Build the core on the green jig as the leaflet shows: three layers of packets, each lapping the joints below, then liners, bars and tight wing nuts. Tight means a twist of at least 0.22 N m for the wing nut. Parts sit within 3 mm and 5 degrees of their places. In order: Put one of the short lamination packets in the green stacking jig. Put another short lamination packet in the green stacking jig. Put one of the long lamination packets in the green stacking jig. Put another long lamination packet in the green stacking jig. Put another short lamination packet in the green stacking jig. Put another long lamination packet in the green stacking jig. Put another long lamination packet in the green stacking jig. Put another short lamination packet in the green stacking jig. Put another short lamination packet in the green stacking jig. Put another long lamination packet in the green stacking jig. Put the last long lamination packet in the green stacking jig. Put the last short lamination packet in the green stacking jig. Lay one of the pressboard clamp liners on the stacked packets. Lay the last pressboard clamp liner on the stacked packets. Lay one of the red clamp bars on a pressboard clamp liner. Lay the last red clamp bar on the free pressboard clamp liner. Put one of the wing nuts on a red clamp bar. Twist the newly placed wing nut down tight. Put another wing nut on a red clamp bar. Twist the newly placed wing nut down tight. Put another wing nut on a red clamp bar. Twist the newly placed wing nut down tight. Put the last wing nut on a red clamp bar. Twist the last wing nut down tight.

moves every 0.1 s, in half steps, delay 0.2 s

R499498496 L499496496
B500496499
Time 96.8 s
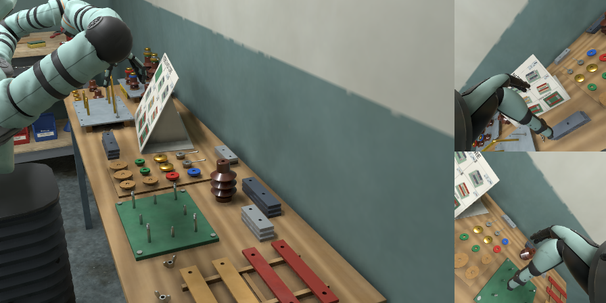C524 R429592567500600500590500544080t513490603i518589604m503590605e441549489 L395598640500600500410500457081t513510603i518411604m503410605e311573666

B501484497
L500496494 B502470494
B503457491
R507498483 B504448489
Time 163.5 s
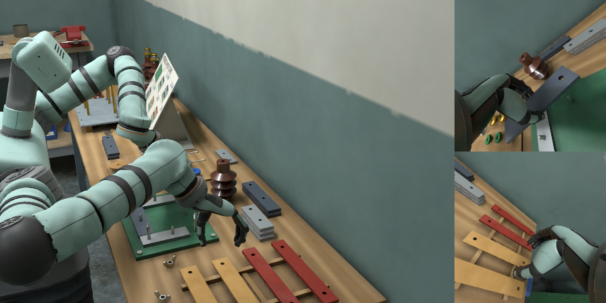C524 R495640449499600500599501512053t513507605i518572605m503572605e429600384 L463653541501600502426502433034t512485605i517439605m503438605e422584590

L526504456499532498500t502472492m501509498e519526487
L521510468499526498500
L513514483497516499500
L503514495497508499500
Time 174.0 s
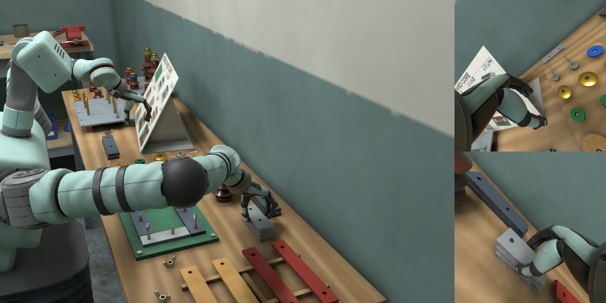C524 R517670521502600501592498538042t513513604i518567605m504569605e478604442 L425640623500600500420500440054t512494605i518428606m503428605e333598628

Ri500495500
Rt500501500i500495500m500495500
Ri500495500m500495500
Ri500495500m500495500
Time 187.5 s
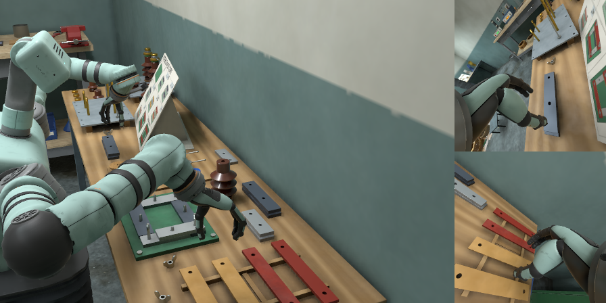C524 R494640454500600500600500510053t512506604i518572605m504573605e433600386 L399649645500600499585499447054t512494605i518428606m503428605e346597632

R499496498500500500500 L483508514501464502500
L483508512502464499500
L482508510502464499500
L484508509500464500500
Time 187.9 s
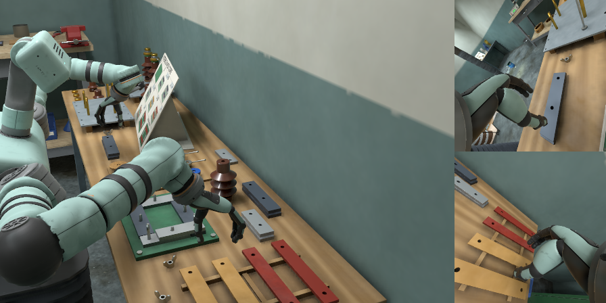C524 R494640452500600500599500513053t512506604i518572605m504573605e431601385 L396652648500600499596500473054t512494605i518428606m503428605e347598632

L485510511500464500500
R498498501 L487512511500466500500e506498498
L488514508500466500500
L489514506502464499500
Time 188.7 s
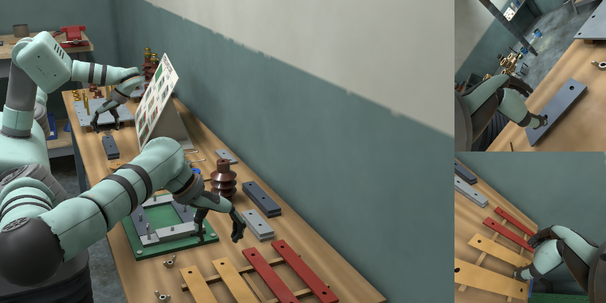C524 R494640452500600500599500513053t512506604i518572605m504573605e431601385 L390658652500600500596500527054t512494605i518428606m503428605e347599633

hold
L497500499
hold
hold
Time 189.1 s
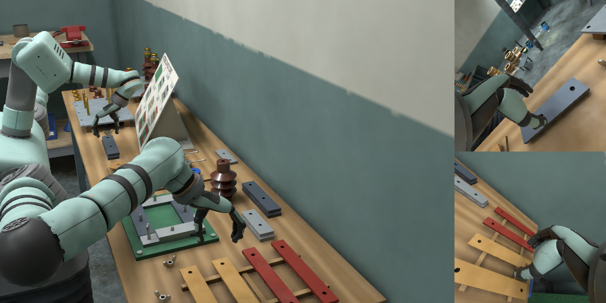C524 R494640452500600500599500513053t512506604i518572605m504573605e431601385 L390662652500600499594500535054t512494605i518428606m503428605e348600633

hold
hold
hold
L498496501
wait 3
L504522501
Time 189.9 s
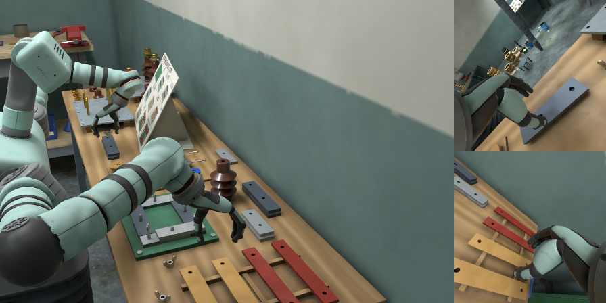C524 R494640452500600500599500513053t512506604i518572605m504573605e431601385 L390661652500600500594500535054t512494605i518428606m503428605e348600633

L509546501499500503500
L507546502
L500534500501500502500t501497500i500502500m500503500
L497520499t501496500m500501500
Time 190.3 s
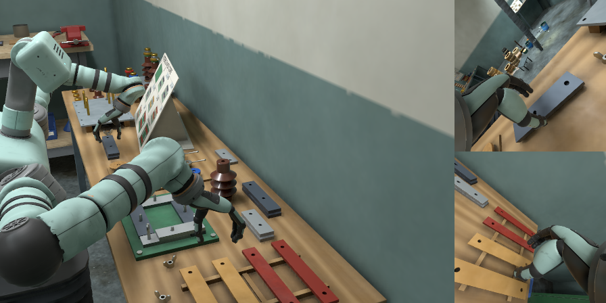C524 R494640452500600500599500513053t512506604i518572605m504573605e431601385 L391668653498600499594502535054t512494605i518428606m503428605e351601634

L497510499t501487499i500507499m500504499
L497504499t500498500i500501500m500501500
Lt500501500i500501500
Lt500505500
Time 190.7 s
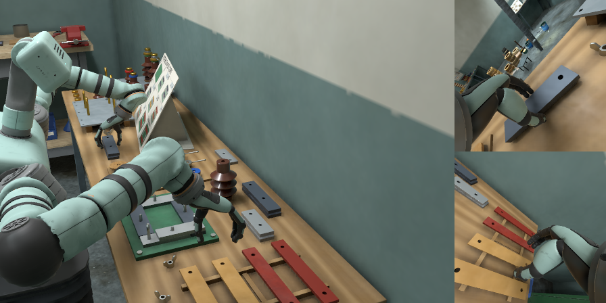C524 R494640452500600500599500513053t512506604i518572605m504573605e431601385 L391673653498600499594502535044t513487604i518432605m504430605e353603635

Lt500498500i500503500m500503500
Lt500495500i500505500m500505500
Li500505500
Lt500496500i500505500m500505500
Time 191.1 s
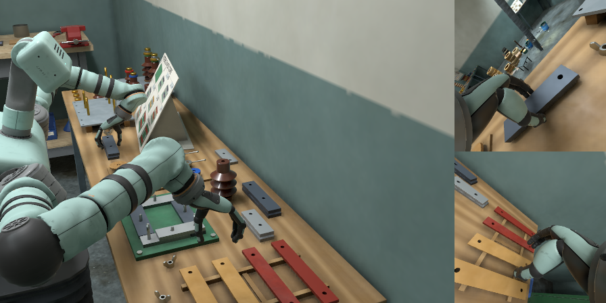C524 R494640452500600500599500513053t512506604i518572605m504573605e431601385 L391673653498600499594502535045t513489604i518432605m504432605e353603635

Lt500501500i500505500m500505500
Li500502500m500505500
L499498498t500499500m499500500
Lt500488498i500507498m500503499
Lt501478495i500514497m500506498
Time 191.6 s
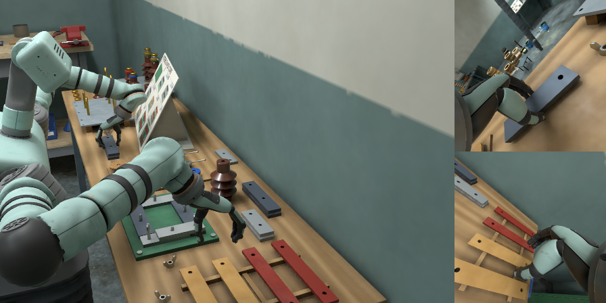C524 R494640452500600500599500513053t512506604i518572605m504573605e431601385 L391673653498600499594502535038t513487605i518437606m504437605e353603635

Lt502472492i500518495m501509497
Lt502474493
Li499519495m500511497
hold
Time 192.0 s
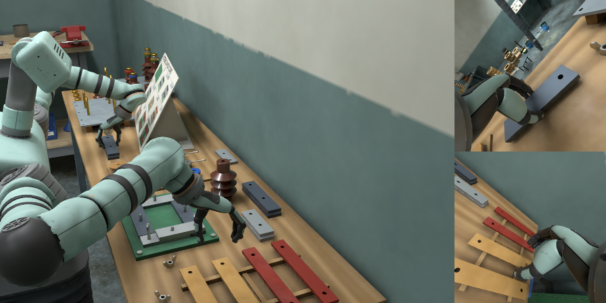C524 R494640452500600500599500513053t512506604i518572605m504573605e431601385 L391673653498600499594503535034t513484604i518438605m503437605e353603635

Lt502474492
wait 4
L499472498
L501446491
L510426467
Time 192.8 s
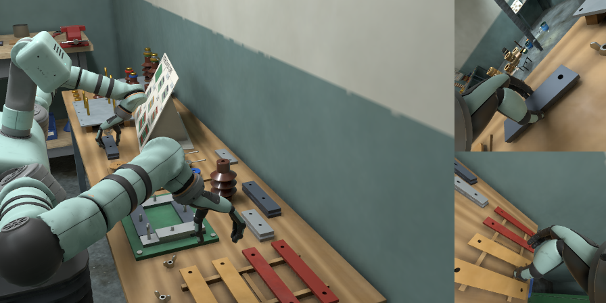C524 R494640452500600500599500513053t512506604i518572605m504573605e431601385 L391673653498600499594503534034t513484604i518438605m503437605e353603635

L519416441
L526428420
L532452405
L537470400
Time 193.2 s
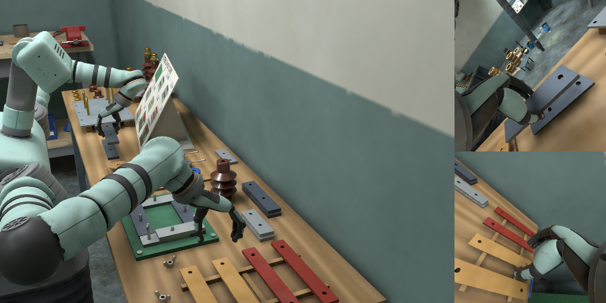C524 R494640452500600500599500513053t512506604i518572605m504573605e431601385 L394658644498600500594502535034t513484604i518438605m503438605e350599633

L539480399
L538486397e549498503
L534490398497502499500
L528492413497512499500
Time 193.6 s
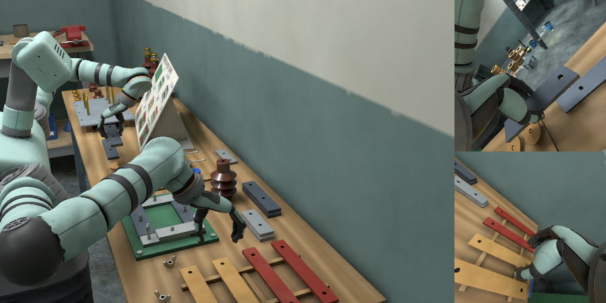C524 R494640452500600500599500513053t512506604i518572605m504573605e431601385 L403652623498600500594502534034t513484604i518438605m503438605e355599634

L522494432498522501500
L516494446498530501500
L515494455498534501500
L514496458498536501500
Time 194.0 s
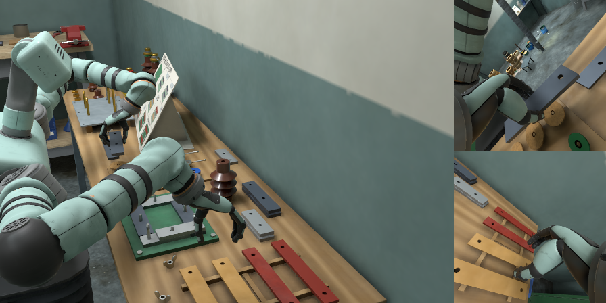C524 R494640452500600500599500513053t512506604i518572605m504573605e431601385 L409652606498600500597502523034t513484604i518438605m503438605e366599634

L512496458497536499500
L512494460499538498500
L512494460500538500500
L514494458500536500500
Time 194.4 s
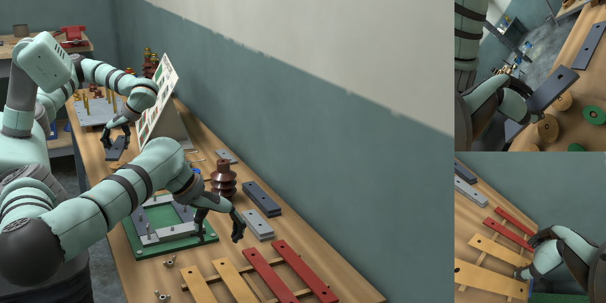C524 R494640452500600500599500513053t512506604i518572605m504573605e431601385 L413652597498600500600502495034t513484604i518438605m503438605e377598632

L512494458500536500500
L512494460500536500500
L512496460498536501500
L512494460497538499500
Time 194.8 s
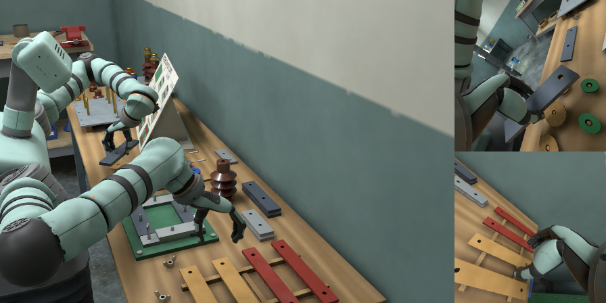C524 R494640452500600500599500513053t512506604i518572605m504573605e431601385 L416652588498600502594503467034t513484604i518438605m503438605e388596628

L512494460499536498500
L512494460500536500500
L512494460500536500500
L512494460499536498500
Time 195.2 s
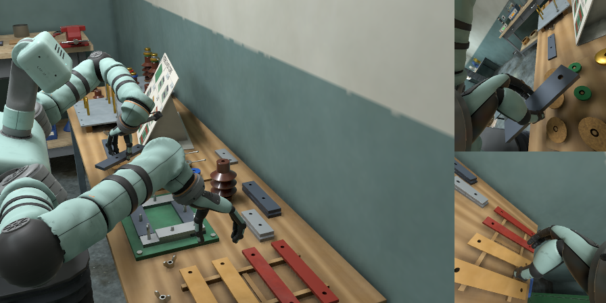C524 R494640452500600500599500513053t512506604i518572605m504573605e431601385 L419652579498600502581503441034t513484604i518438605m503438605e399594622

L512494460500536500500
L510494461498538501500
L510494461498538501500
L513496462499536498500
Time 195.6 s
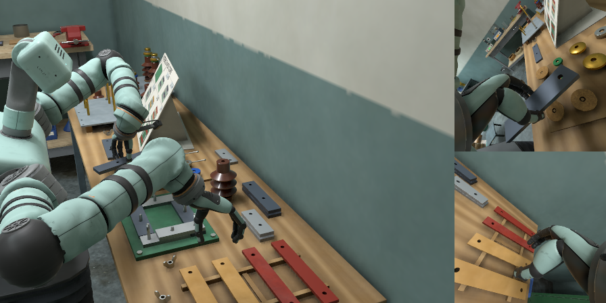C524 R494640452500600500599500513053t512506604i518572605m504573605e431601385 L423652570499600503561503421034t513484604i518438605m503438605e408591613

L513494462499536498500
L510494461500536500500
L510494461500536500500
L513494462498536501500
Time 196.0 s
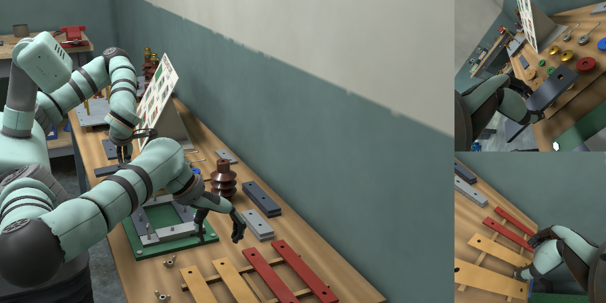C524 R494640452500600500599500513053t512506604i518572605m504573605e431601385 L426652561500600503536503407034t513484604i518438605m503438605e415588604

L513494462497536499500m501509498
L511494463499538498500
L510494461500538500500
L512494460500536500500
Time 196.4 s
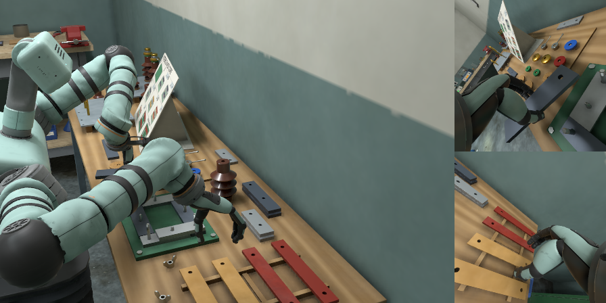C524 R494640452500600500599500513053t512506604i518572605m504573605e431601385 L430652553500600503508503400034t513484604i518438605m504438605e419584595

L513494462499536498500
L511494463497536499500e508498474
L511494463498536501500
L511494463500538500500
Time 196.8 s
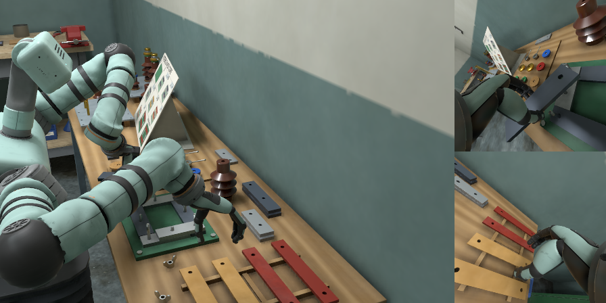C524 R494640452500600500599500513053t512506604i518572605m504573605e431601385 L433652544501600503480503402034t513484604i518438605m504437605e422581586

L513494462500538500500
L512494460499536498500
L510494461497536499500
L511494463498536501500
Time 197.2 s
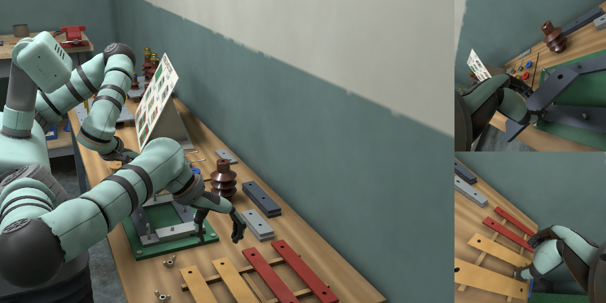C524 R494640452500600500599500513053t512506604i518572605m504573605e431601385 L436652535501600503453503412034t513484604i518438605m504437605e423580580

L514494464500536500500
L513496462499538498500
L511496463497538499500
L511498463498536501500
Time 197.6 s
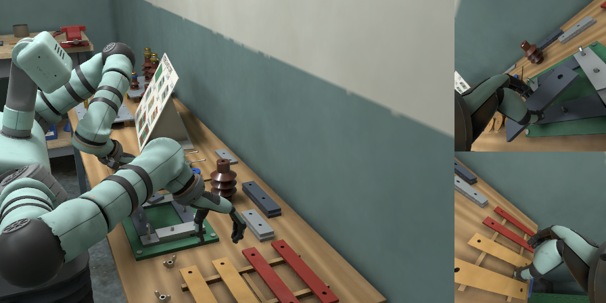C524 R494640452500600500599500513053t512506604i518572605m504573605e431601385 L440652526502600502430503429034t513484604i518438605m504437605e424578575

L511502463500536500500e511516494
L509506470499532498500e510516499
L506512479497526499500
L501514489498516501500
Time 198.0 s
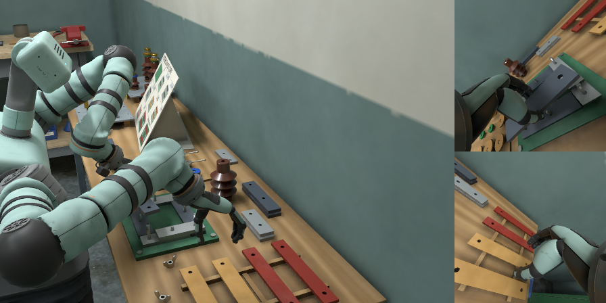C524 R494640452500600500599500513053t512506604i518572605m504573605e431601385 L443654518502600502413503451034t513484604i518438605m504437605e425580573

L499514498500508500500
L498508501
hold
hold
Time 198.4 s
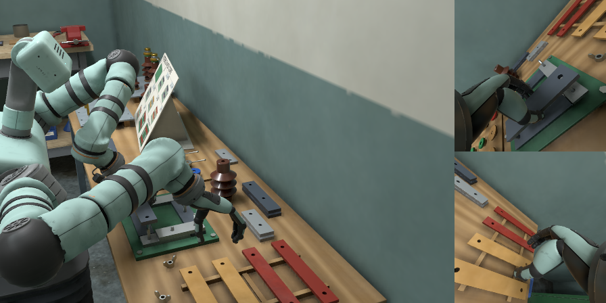C524 R494640452500600500599500513053t512506604i518572605m504573605e431601385 L444658515502600501408503461034t513484604i518438605m504437605e427583572

hold
hold
hold
L497494503
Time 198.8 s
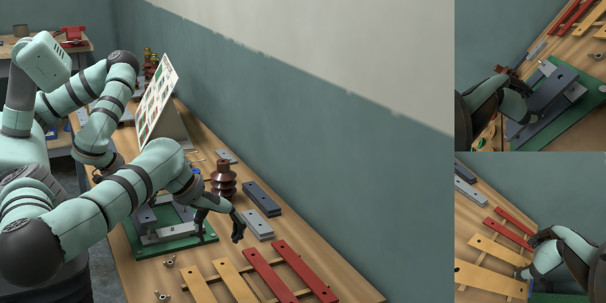C524 R494640452500600500599500513053t512506604i518572605m504573605e431601385 L444658515502600501408503461034t513484604i518438605m504437605e427583572

hold
hold
hold
L498494501503502501500
L498496501506502504500
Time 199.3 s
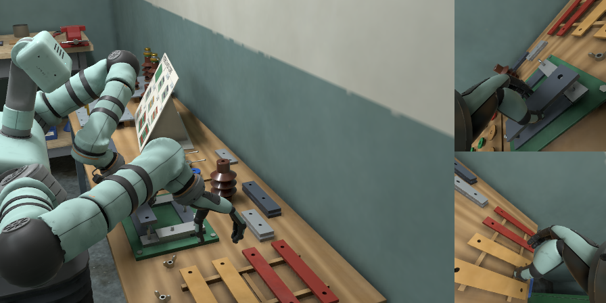C524 R494640452500600500599500513053t512506604i518572605m504573605e431601385 L444658516502600501408503461034t513484604i518438605m504437605e427583572

L498498501
L498498501t503473492
L498500501
L496504501
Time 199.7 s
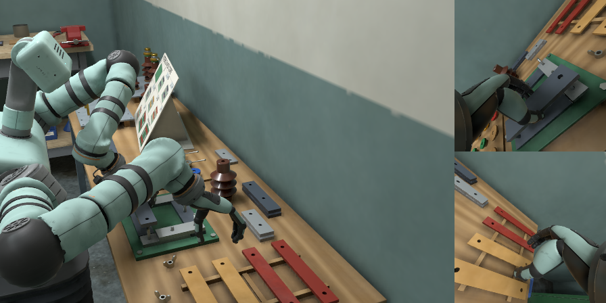C524 R494640452500600500599500513053t512506604i518572605m504573605e431601385 L444658516500600504408502462034t513484604i518438605m504437605e427583572

L496508501
L498510501
L498508501
L498504501
